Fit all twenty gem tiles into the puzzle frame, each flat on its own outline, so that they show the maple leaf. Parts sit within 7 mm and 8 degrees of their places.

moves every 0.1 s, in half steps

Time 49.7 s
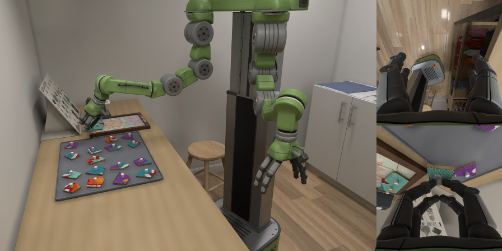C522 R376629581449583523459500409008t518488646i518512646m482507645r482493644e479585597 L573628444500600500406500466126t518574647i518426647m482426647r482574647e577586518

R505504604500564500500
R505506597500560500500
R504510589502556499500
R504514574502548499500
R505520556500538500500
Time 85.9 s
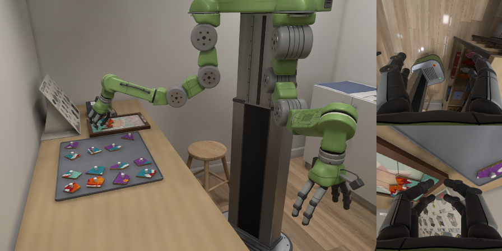C522 R384632588455586522454498411018t518483646i518517647m482516646r482483647e488593573 L591628411500600500409500459126t518574647i518426647m482426647r482574647e589585485

R497500380499440498500
R499500380499440498500
R499500380500440500500
R499500380500442500500
R499498380498442501500
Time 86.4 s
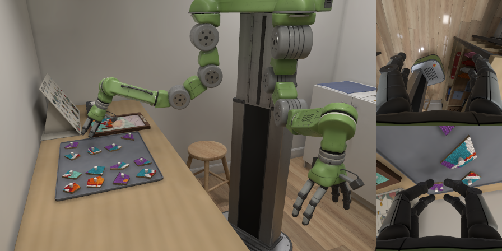C522 R383632556450587497506500400018t518483646i518517647m482517646r482483647e489593568 L591628411500600500409500459126t518574647i518426647m482426647r482574647e589585485

R501500379498440501500
R501500381500440500500
R501500381500440500500
R501498379500440500500
R501498381497442499500
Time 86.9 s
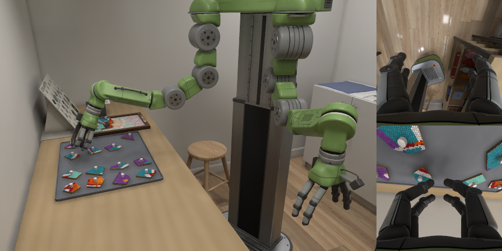C522 R384633523459587473556501417018t518483646i518517647m482517646r482483647e483591562 L591628411500600500409500459126t518574647i518426647m482426647r482574647e589585485

R501500385497442499500
R502504393498446501500
R502506409500454500500
R502508426500462500500
R502512445498470501500
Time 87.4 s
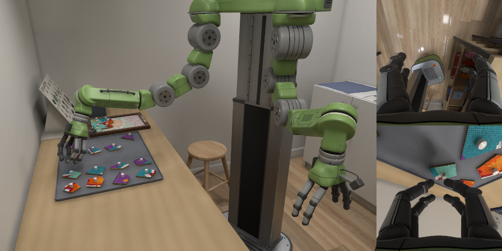C522 R384634496475587457587500450018t518483646i518517647m482517646r482483647e471585553 L591628410500600500409500459126t518574647i518426647m482426647r482574647e589585485

R503516464498478501500
R502510484500488500500
hold
hold
hold
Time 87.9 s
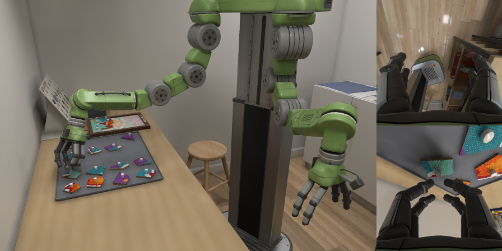C522 R385637491480587455591500459018t518483646i518517647m482517646r482483647e468583550 L591628411500600500409500459126t518574647i518426647m482426647r482574647e589585485

R501510502
R501524502
R501528504
R500522504t500502500i500497500m500498500r500503500
R501516502t500504500i500495500m500496500r500506500
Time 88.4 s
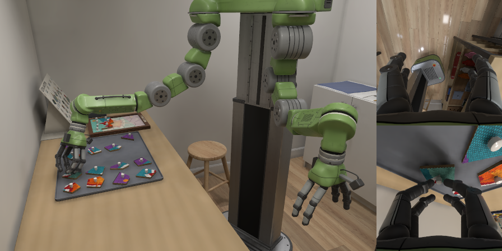C522 R384642491480587455591500459015t518484646i518516647m482516646r482484647e468584551 L591628410500600500409500459126t518574647i518426647m482426647r482574647e589585485

R503508501i500495500
R503502501t500504501i500496500m500496501
Rt500502499i500495498m500496499r500505498
Rt500504498i500493497m500494498r500506497
hold
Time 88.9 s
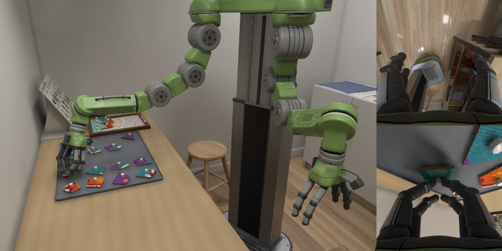C522 R384643491480587455591500459009t518487646i518512646m482510646r482492645e468584551 L591628411500600500409500459126t518574647i518426647m482426647r482574647e589585485

R503494501t500506499i500493498m500495499r500505499
R503488501m500497499
R503480501i500493498
R501472502t500505498i500492497r500503499
R501464502t500503498i500493498m500499499r500501499
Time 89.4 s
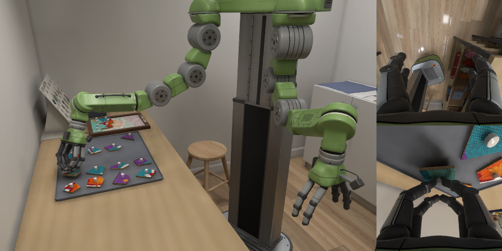C522 R385639491480587455591500459008t518488647i518512647m482508645r482494645e468584551 L591628411500600500409500459126t518574647i518426647m482426647r482574647e589585485

R501462502i500495498m500501500r500499500
R500474500t500502499i500496499
R502488499t500505498i500494497m500498499r500502499
R503498501i500493497m500497499r500503499
hold
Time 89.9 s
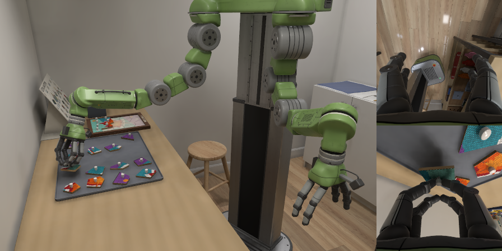C522 R385634491480587455591500459008t518487646i518511646m482508645r482494645e468582551 L591628410500600500409500459126t518574647i518426647m482426647r482574647e589585485

R501496504
R501486519498512501500
R502478536498524501500
R504480559500538500500
R504484578500546500500
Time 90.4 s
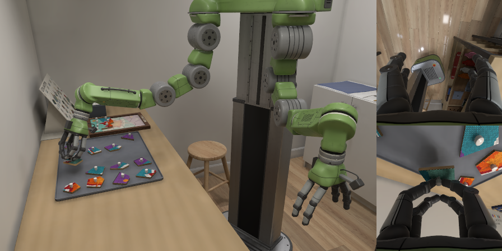C522 R384631500471586459581500442008t518487646i518511646m482508645r482494645e473585554 L591628410500600500409500459126t518574647i518426647m482426647r482574647e589585485

R504490600500556500500
R504494611502562499500
R504496617502566499500
R505498619500568500500
R506500621500570500500
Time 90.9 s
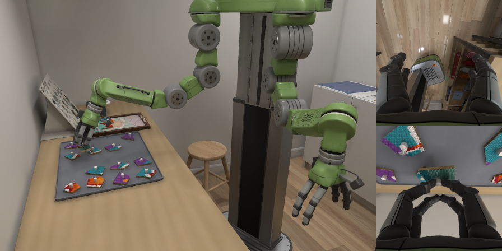C522 R385630530453587481537500407008t518487646i518511646m482508645r482494645e486591562 L591628411500600500409500459126t518574647i518426647m482426647r482574647e589585485

R506500621502570499500
R506500621502568499500
R506500621502568499500
R506500623502570499500
R508500622502570499500
